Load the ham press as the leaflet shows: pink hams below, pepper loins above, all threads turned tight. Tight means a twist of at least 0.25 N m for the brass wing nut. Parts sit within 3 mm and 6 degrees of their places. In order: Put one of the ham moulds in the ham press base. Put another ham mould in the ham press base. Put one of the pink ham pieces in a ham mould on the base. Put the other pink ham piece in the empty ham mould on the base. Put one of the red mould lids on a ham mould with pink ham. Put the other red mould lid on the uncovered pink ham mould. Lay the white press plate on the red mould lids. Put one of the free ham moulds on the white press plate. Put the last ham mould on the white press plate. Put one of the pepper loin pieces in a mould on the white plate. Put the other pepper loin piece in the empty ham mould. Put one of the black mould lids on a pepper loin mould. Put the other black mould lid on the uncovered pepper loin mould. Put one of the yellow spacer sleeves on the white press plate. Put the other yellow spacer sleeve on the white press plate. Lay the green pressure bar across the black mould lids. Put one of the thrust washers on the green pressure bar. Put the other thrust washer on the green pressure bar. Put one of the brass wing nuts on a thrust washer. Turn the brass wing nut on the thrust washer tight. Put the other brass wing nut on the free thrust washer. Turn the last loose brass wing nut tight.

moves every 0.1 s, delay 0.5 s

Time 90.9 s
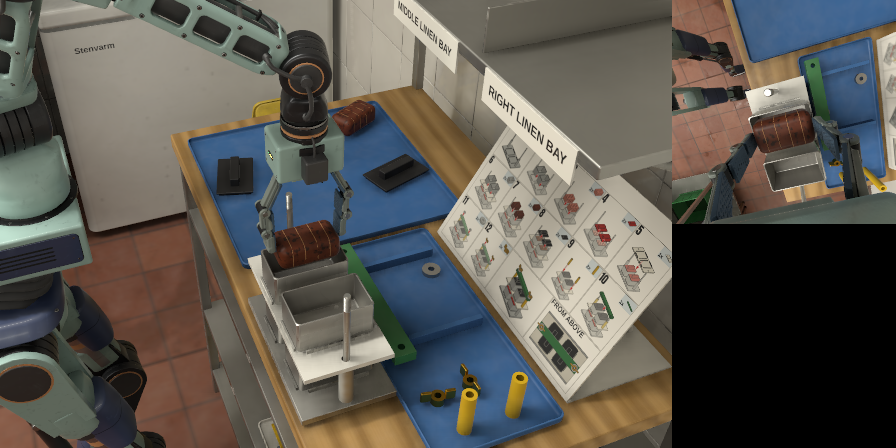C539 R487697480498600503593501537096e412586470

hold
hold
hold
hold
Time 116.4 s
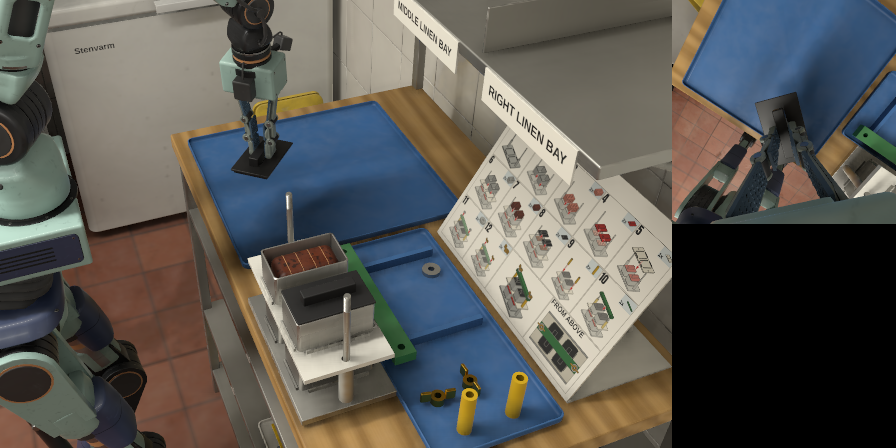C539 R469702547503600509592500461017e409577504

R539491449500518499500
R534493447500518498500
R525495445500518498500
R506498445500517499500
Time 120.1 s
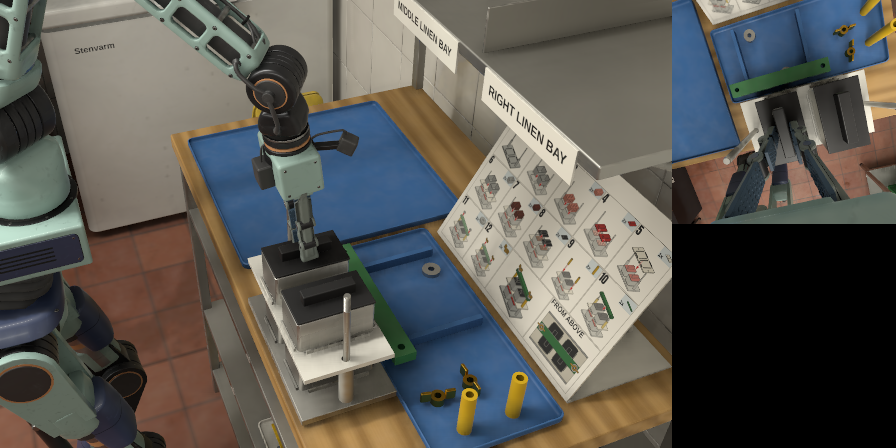C539 R487699480510599504537500407028e409579489

R536480470499515498500
R544494463499517498500
R547508460499518497500
R547516460499518496500e537525478
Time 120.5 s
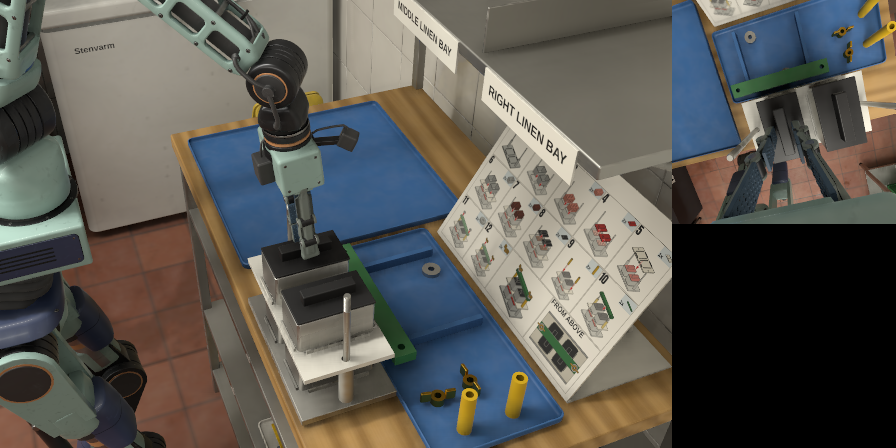C539 R487695480510599504536500407028e407578490

R546522461499518495508e536528479
R544526460500519494500
R543528460500519494500
R542529460499518494500
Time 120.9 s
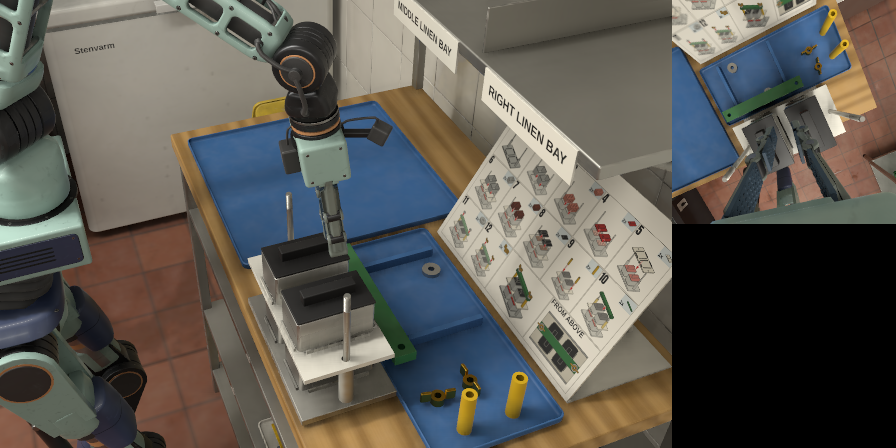C539 R503688466513599500513498401028e419584485

R540530463499516495500
R537529467500514495500
R530523473500509496500
R519515481499504497500
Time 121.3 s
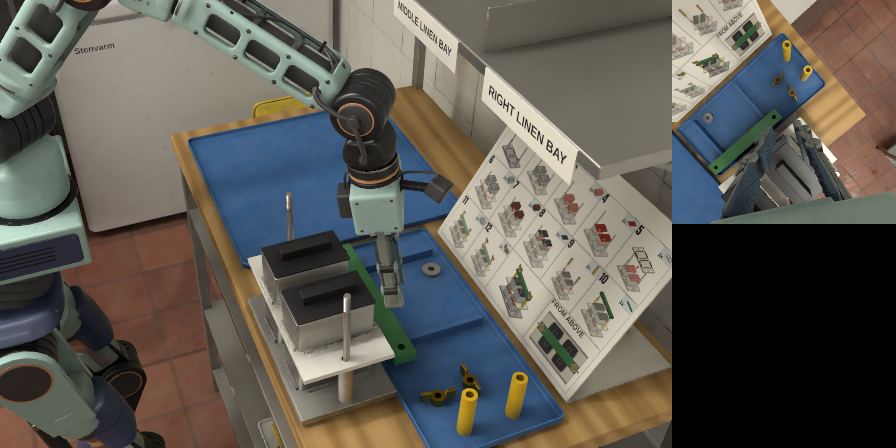C539 R523698449518598495485498401036e435598476

R510508490
R504503496
R501501499500500500500
hold
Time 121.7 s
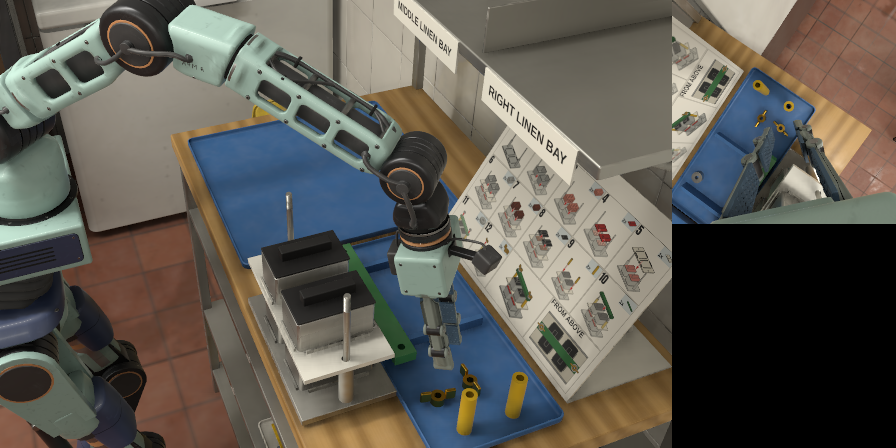C539 R540710434522597491464500407036e448617471

hold
hold
R501507499
R501515498
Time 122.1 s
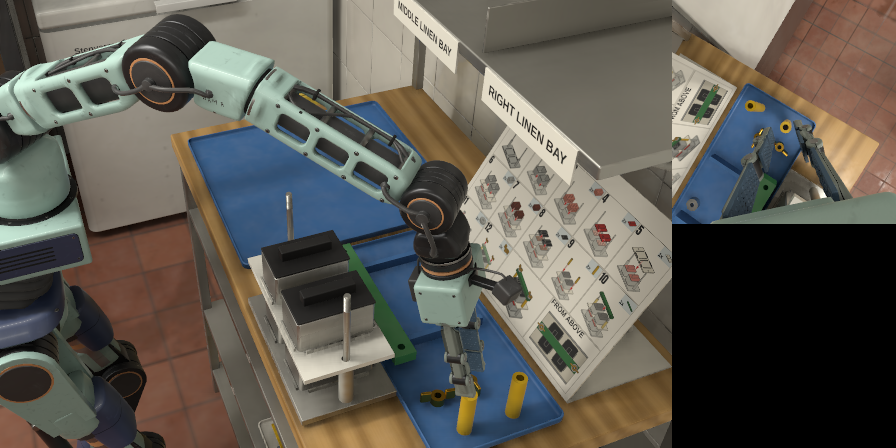C539 R544713430524597490462500408036e450621470

R500522498
R500522499
R500516500
R500509501500500499479
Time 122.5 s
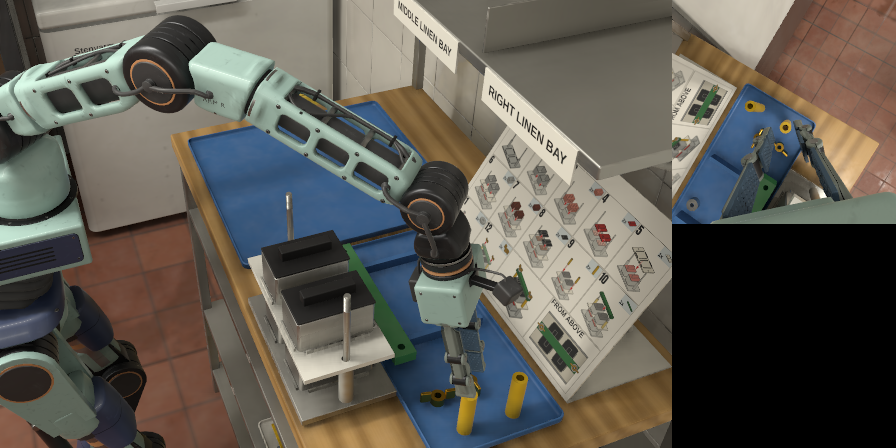C539 R544714430524597490462500408036e450621470

R500505500
hold
R500501500
hold
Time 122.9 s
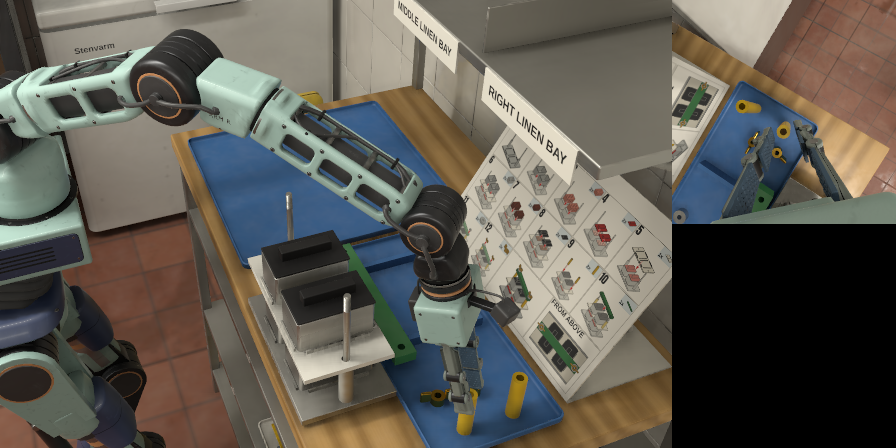C539 R544723429523597490462500408036e452625469

hold
R500491501500500500492
R499479501500501500500
R493462501500503501500
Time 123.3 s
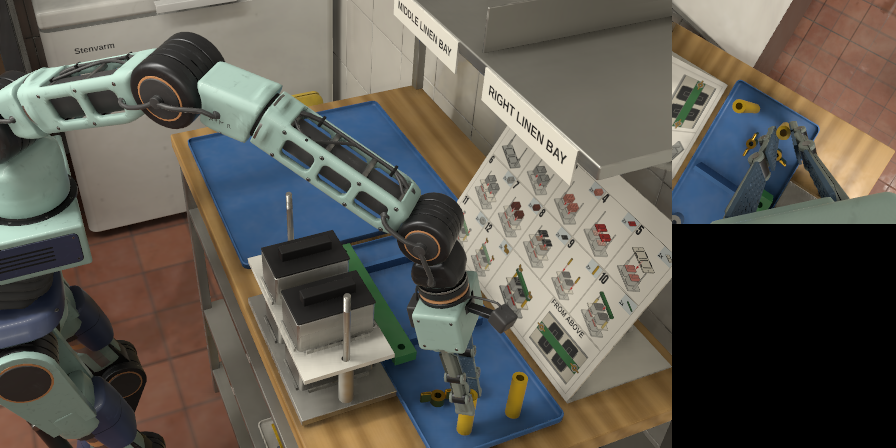C539 R544724429524597490462500408021e452625469

R486450503500505501500
R477446505500507500500
R470449507500508500500
R464451508500508501500
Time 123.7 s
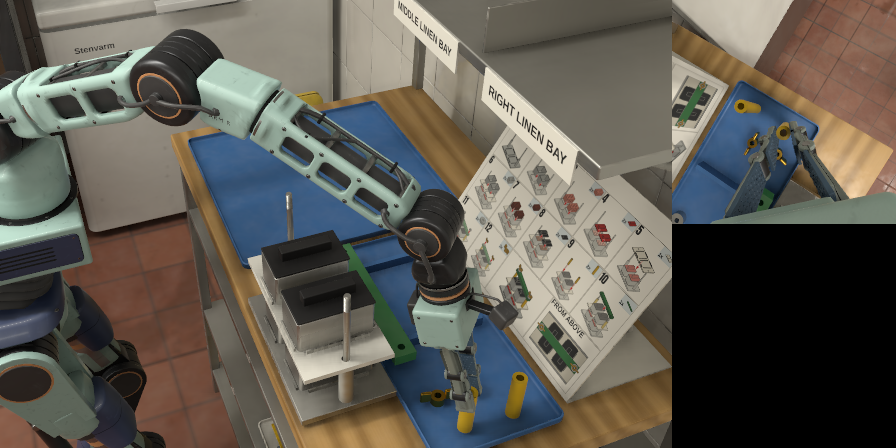C539 R544720430524596490461500408021e451623469

R461453509500508501500
R459456510501508501500
R458458511501508501500
R460462511500507501500
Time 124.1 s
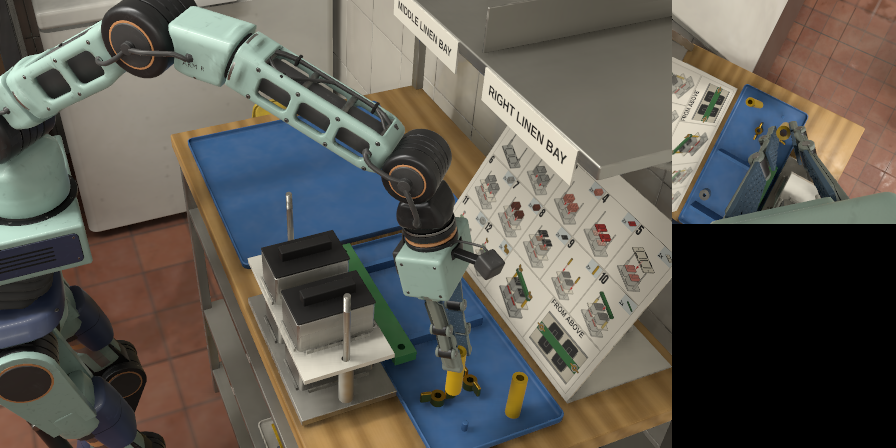C539 R535698431524596487452500412020e441605475

R465468510500505501500
R474478507500503501500
R484488504
R493495501
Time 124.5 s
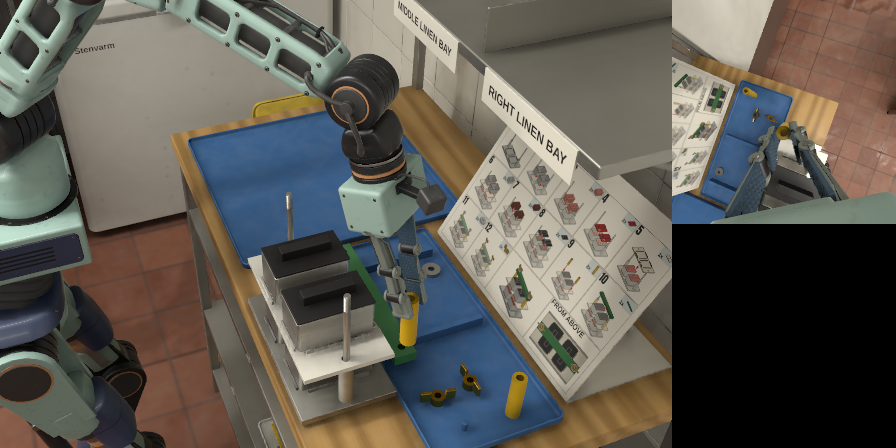C539 R517678436522596485442501418020e425588483

hold
hold
hold
hold
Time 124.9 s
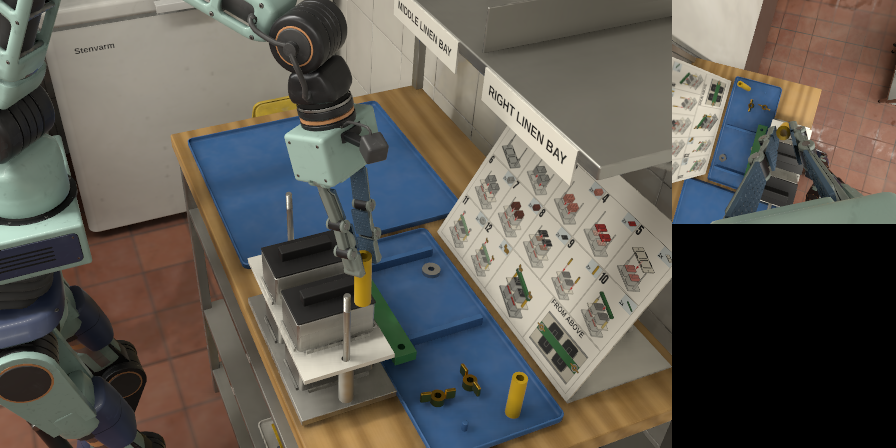C539 R505668439521596484438500421020e414581488

hold
hold
R497500503
R494500507
R493500507
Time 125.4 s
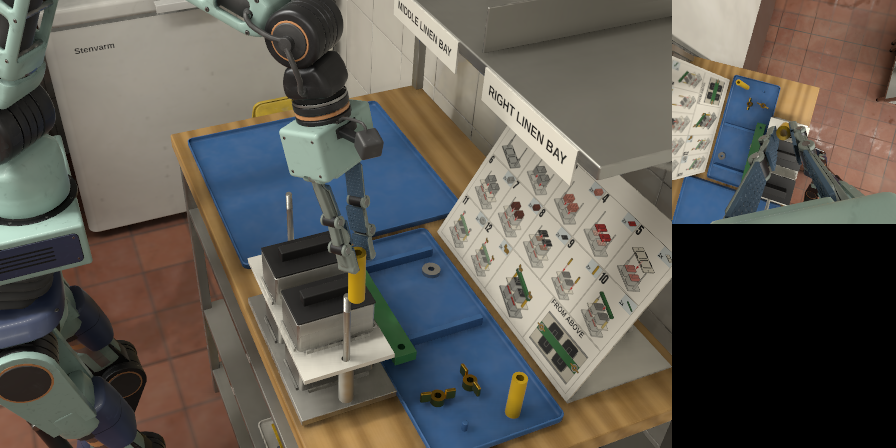C539 R505667439521596484438500421020e413580488

R494500506
R496502503500500501500
R499503501
R500504500
R500504500
R500504500
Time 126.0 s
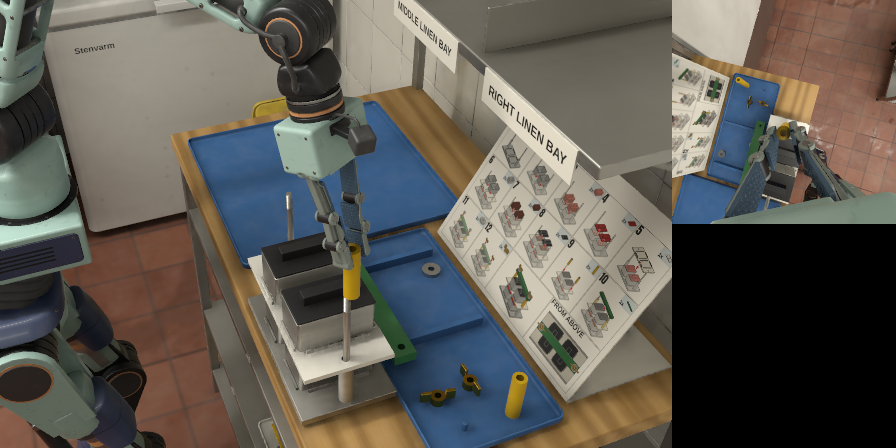C539 R502667441521596483438500421020e411579490

R500504500
R500503500
hold
hold
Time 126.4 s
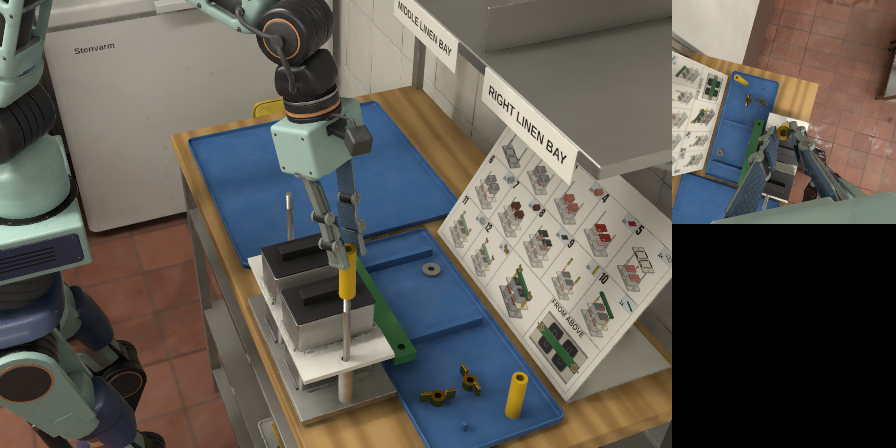C539 R502669442520597483438499421020e411579490

R500505501
R500511501
R500513500
R500511500
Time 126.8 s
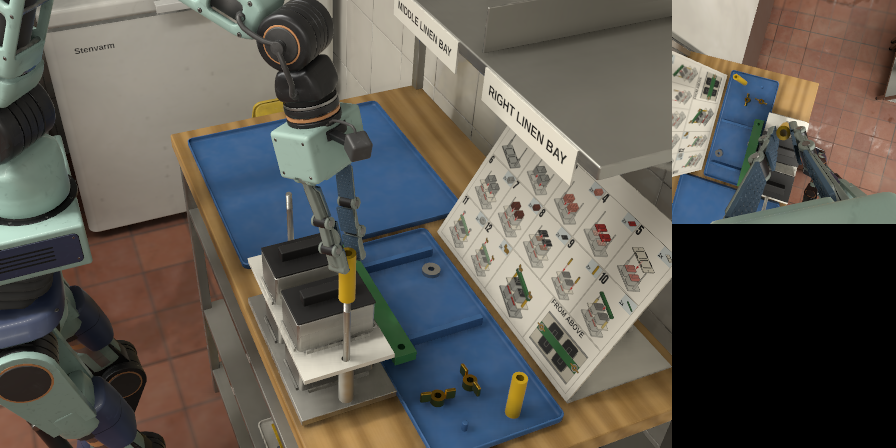C539 R502670442520597483438499421020e411579490

R500509500
R500507500
hold
hold
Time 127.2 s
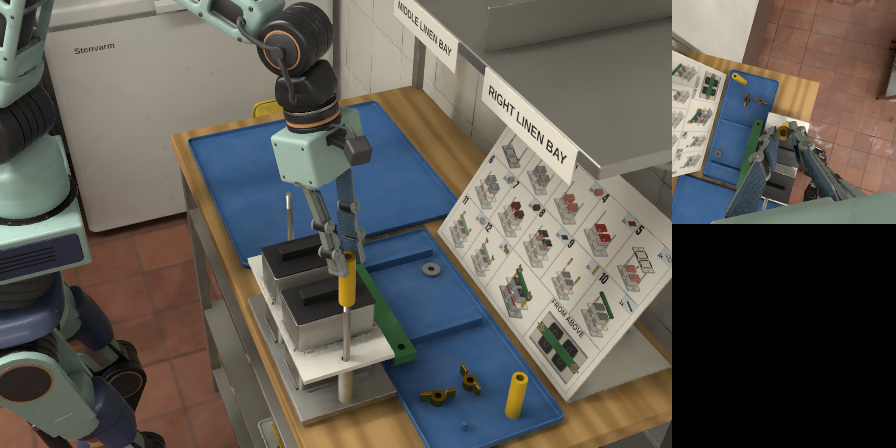C539 R502673442520597483438499421020e412580490

R500503499
R499502499
R500502502
R501502504
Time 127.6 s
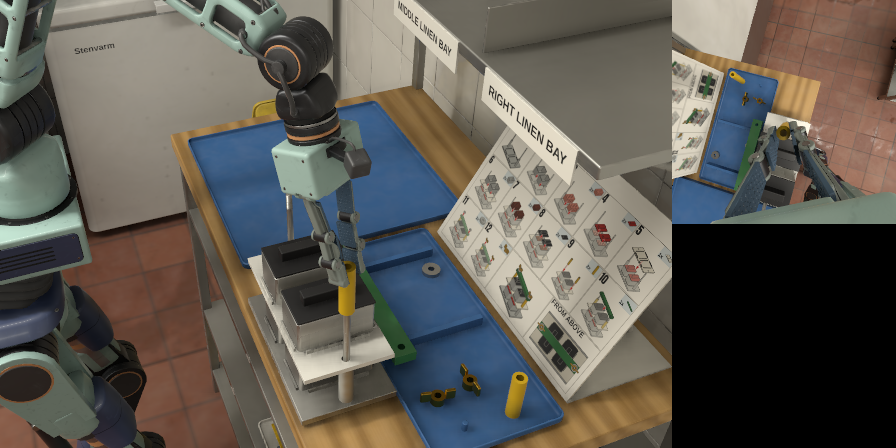C539 R502676442521596483438499421020e413580489

R501502504
hold
R500502501
R499502500
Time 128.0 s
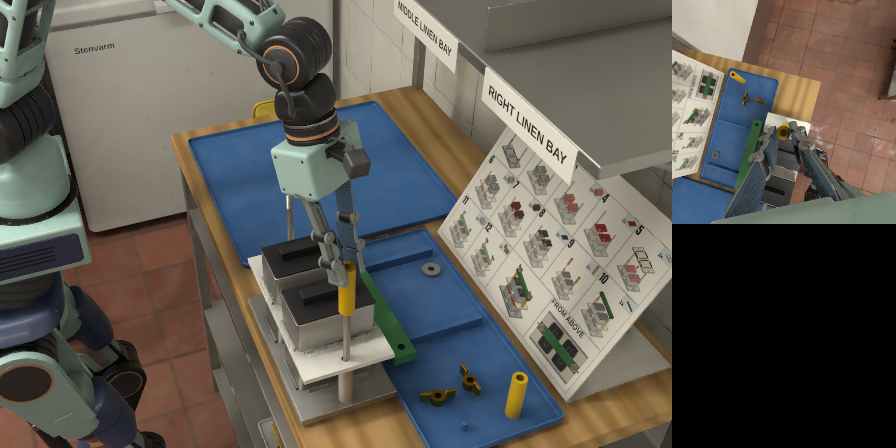C539 R502676442521596483438500422020e412580490

hold
hold
R500507501
R500516501
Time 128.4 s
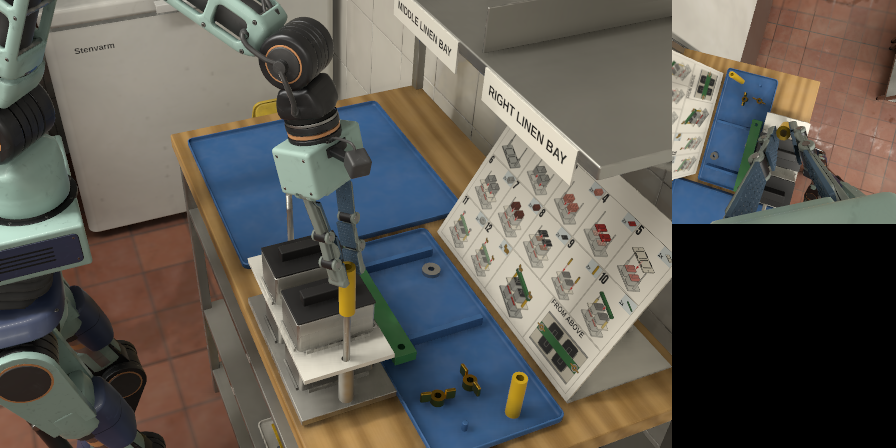C539 R502677442520596483438499422020e413580490

R500525501
R499531501e508506492
R499533501
R499532502
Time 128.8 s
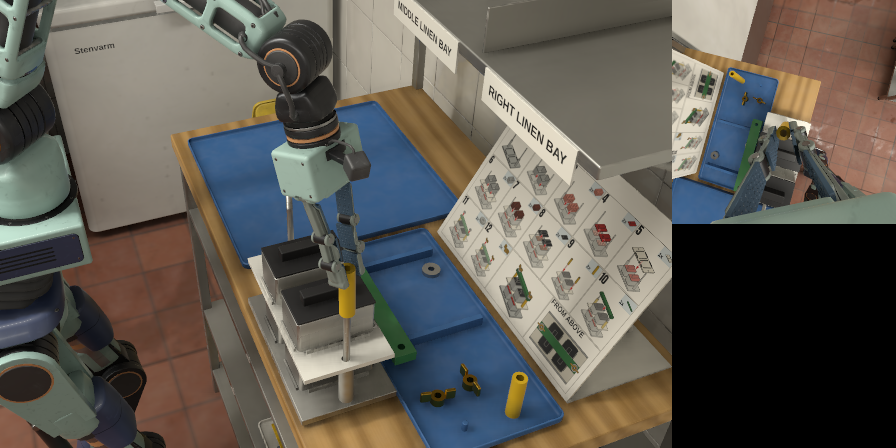C539 R502678442520596483438499422020e413580489

R500526502
R499520502
R499513502
R499508502
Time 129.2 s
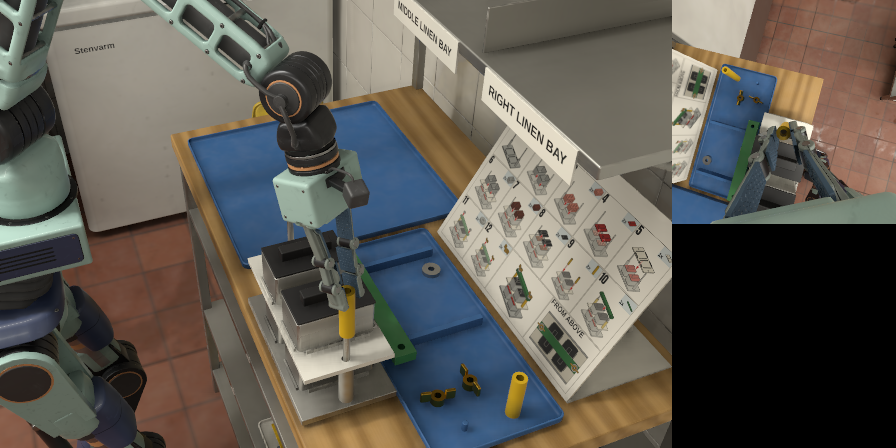C539 R502690442520596483438499422021e417582487

hold
hold
hold
R500500500500500500500
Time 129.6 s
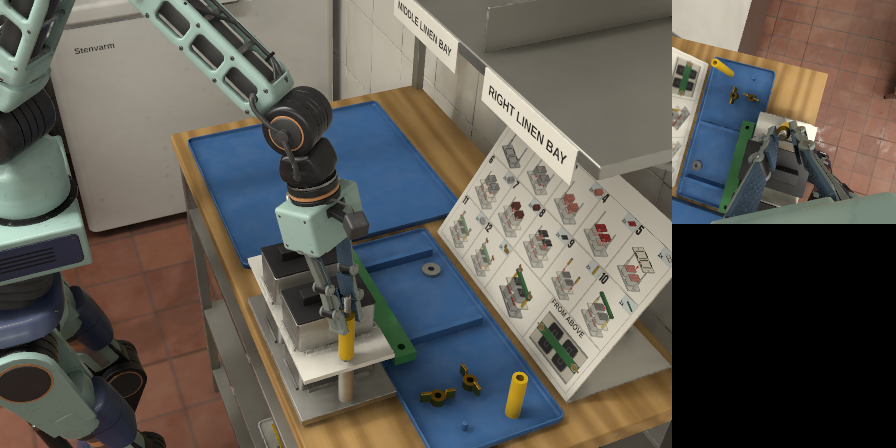C539 R502699442520596483438499422020e420585486

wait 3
R500500501500500500510
R500500501500500500509
hold
hold
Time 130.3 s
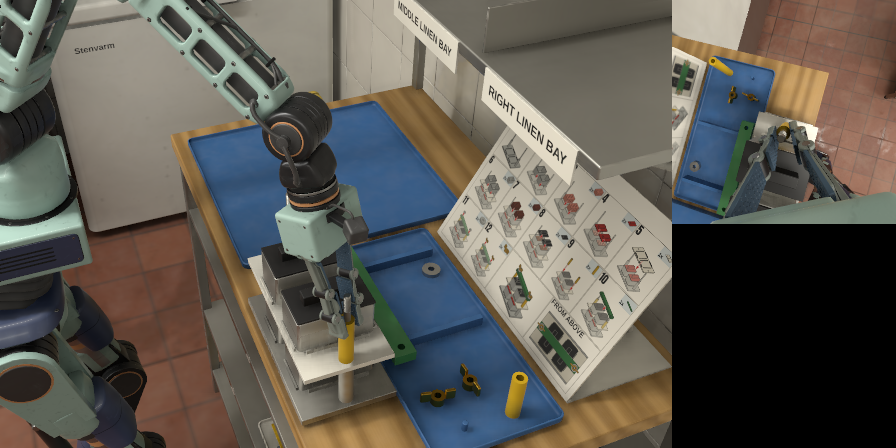C539 R502700442520596483438499422020e421585485

R500496499
R499486500
R499473501
R501459501
R509457500499500499500
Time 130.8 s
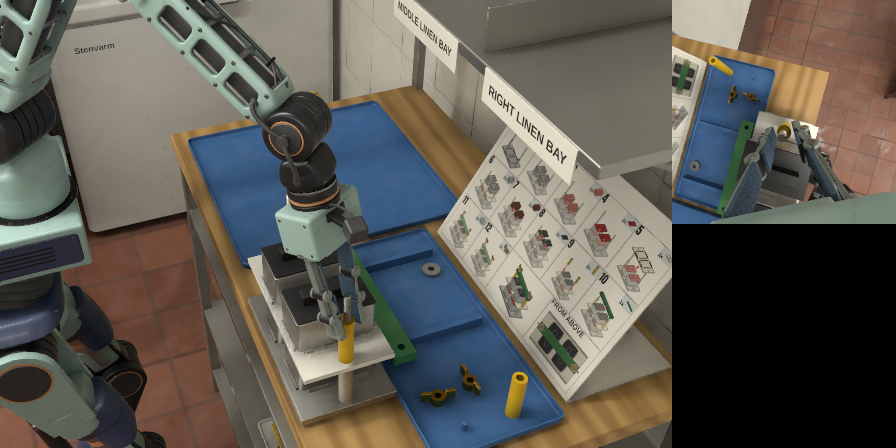C539 R502700442520596483438499422030e421585486

R528472498498499497500
R545495496497499496500
R555516495496500495500
R557528495496500494500
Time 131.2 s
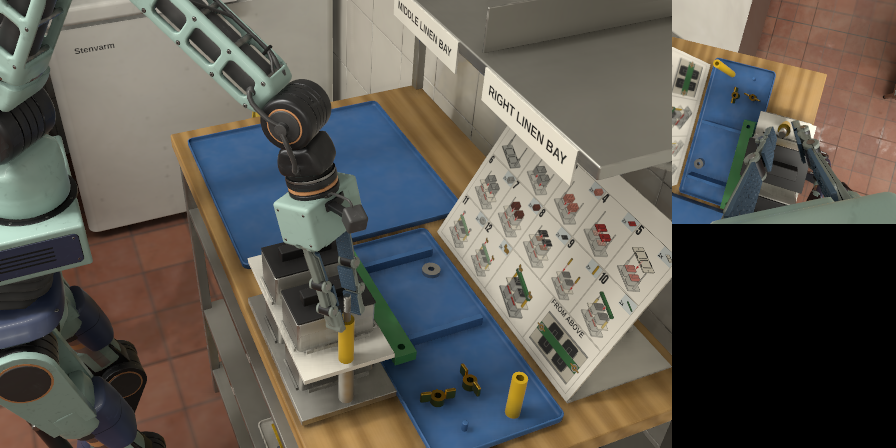C539 R501691442521596483438499422030e416582488

R556533496495500494500
R555536496495500493500
R554538496495499493500
R552537495495499493506
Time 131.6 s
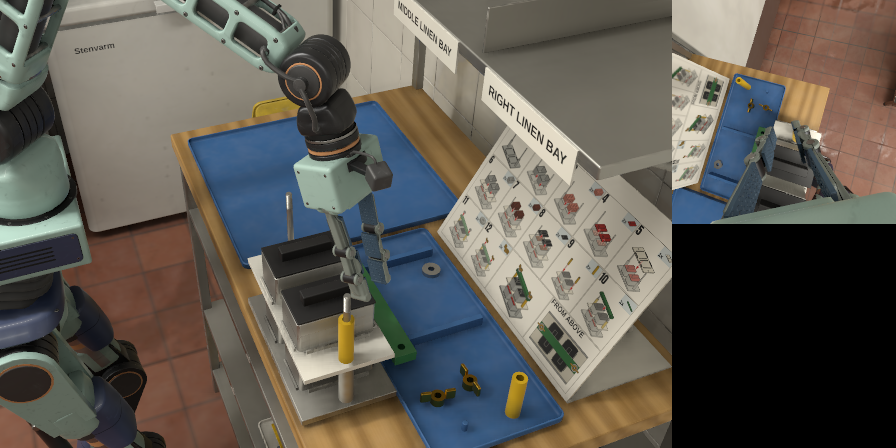C539 R515683441525595480439500421030e425587487

R548535496496500494500
R540530497497500495500
R528522497
R516512498
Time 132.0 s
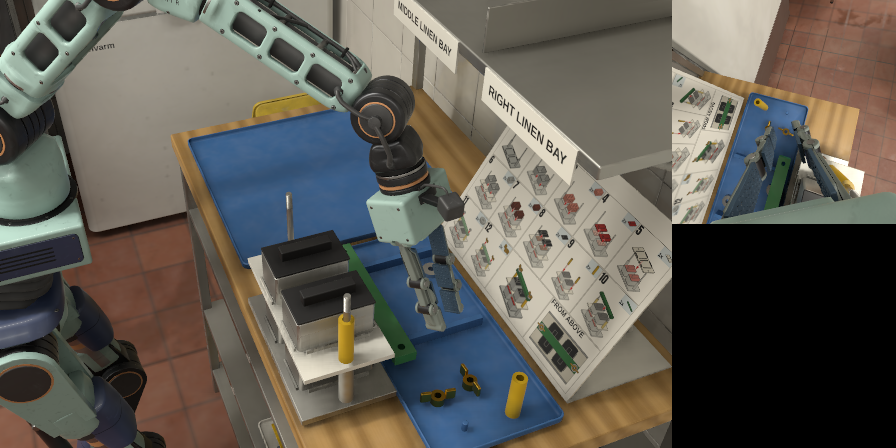C539 R540697440533591474439500421030e443603486

R506505499
hold
R500501499
hold
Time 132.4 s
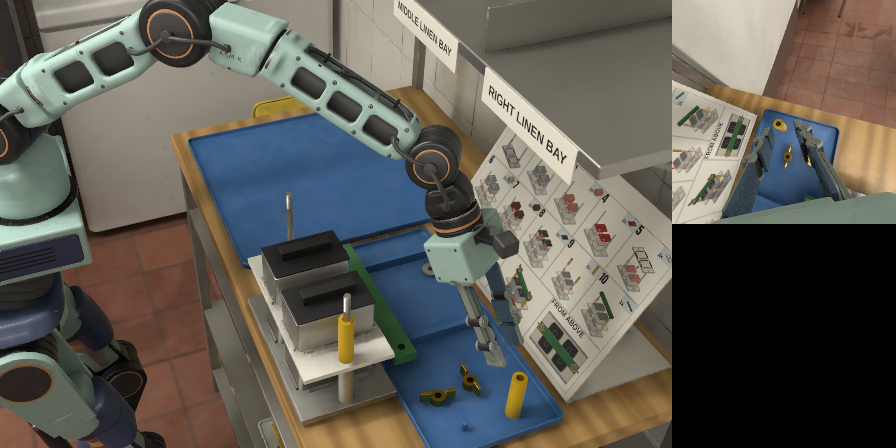C539 R559711439538587470439500421036e455620486

hold
hold
R500507499
R501515498
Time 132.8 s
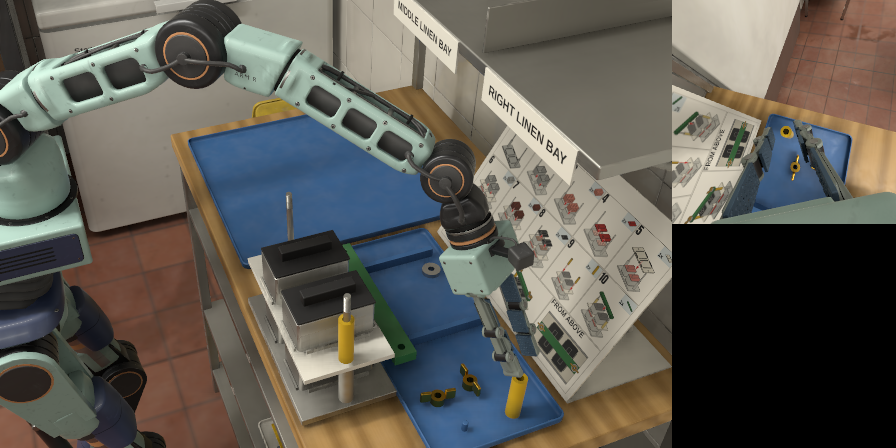C539 R561713438539587470439500421036e456622486

R501522498
R501522500
R500516501
R500509500499500500479
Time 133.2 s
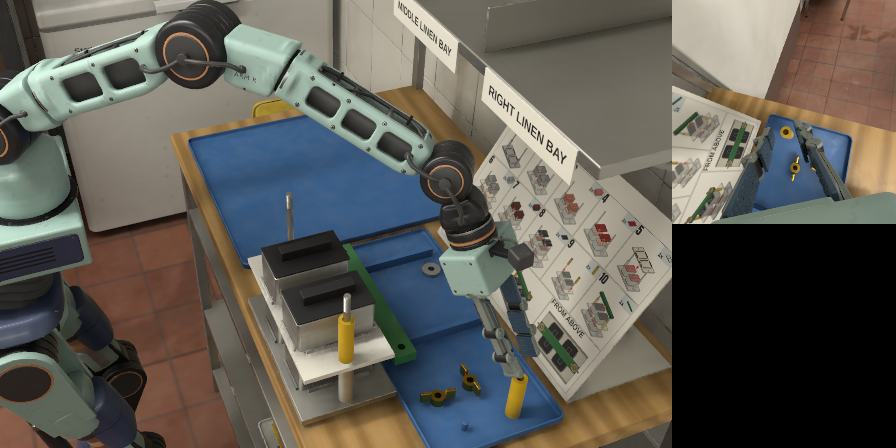C539 R562714438539587470439500421036e456623485

R500505500
R500503500
R500501500
hold
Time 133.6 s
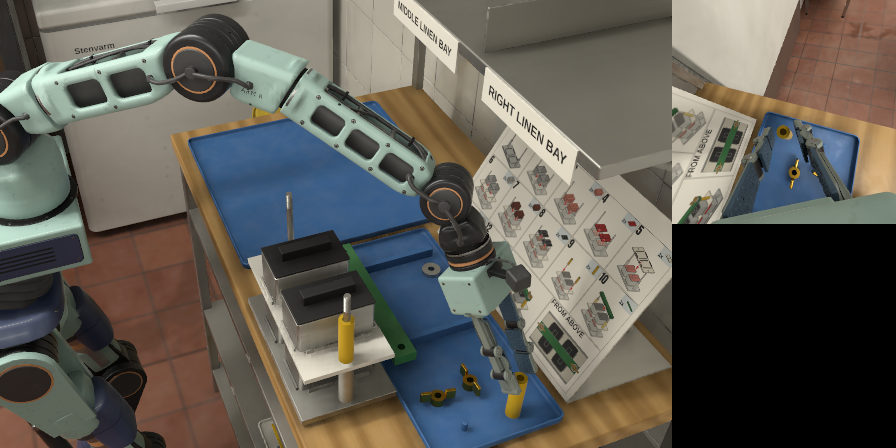C539 R562723438539587470439500421036e458627485

hold
R500489500501501500493
R497477500501503500504
R485463504502509501500
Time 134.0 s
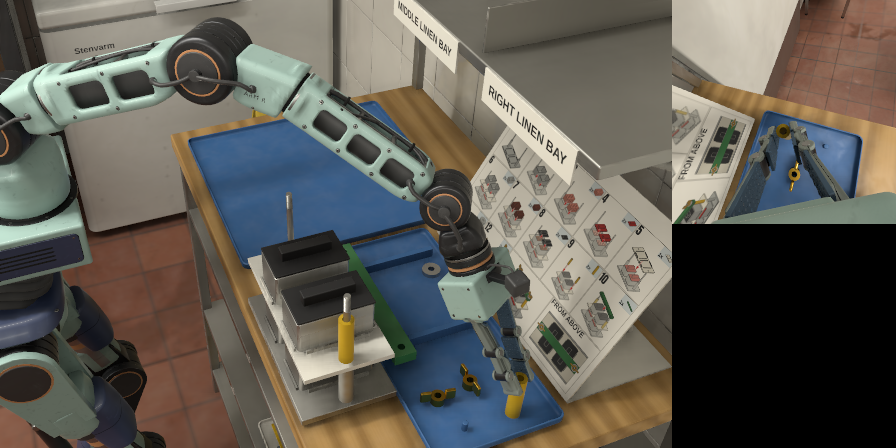C539 R562724438539587469439499421020e459628485

R470456509504516502500
R457456514505520503500e478457520
R449463517504523504500e476458523
R449467522503524504500e476464528
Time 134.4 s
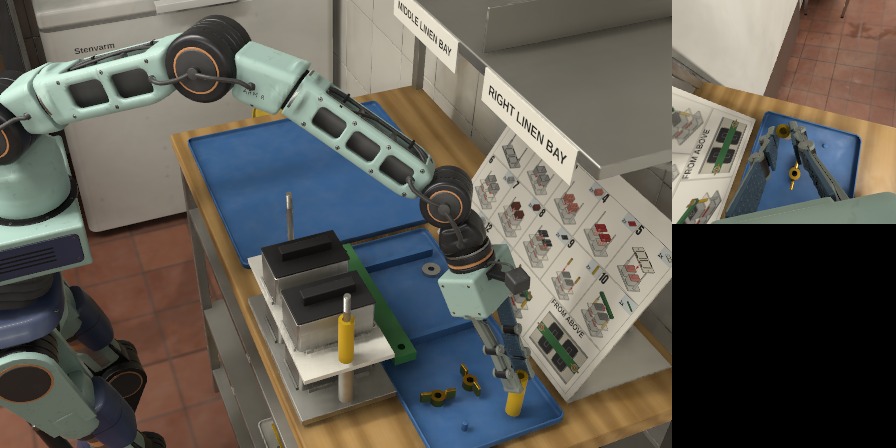C539 R562719437539587469437500422020e457625486

R451466529502524504500
R454466533501524503500
R456465536501525503500
R456468538500525503500
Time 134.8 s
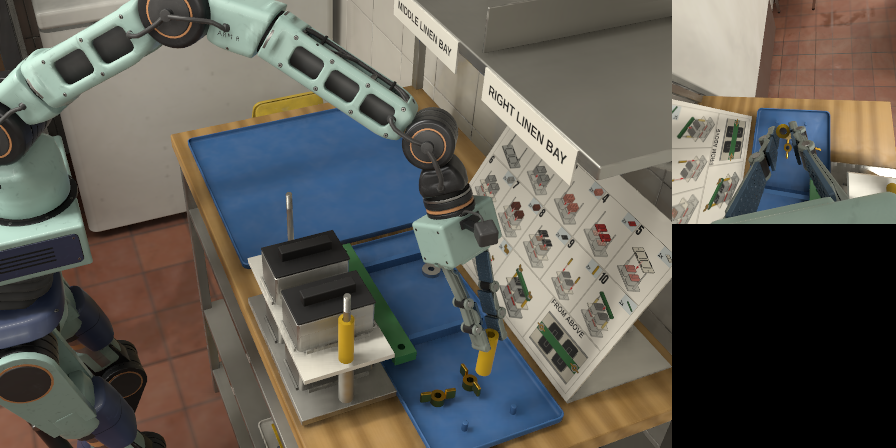C539 R544702443527590465418503442020e448607494

R456471539498524503500
R455474541497524502500
R453477543496525502500
R452480543495524501500
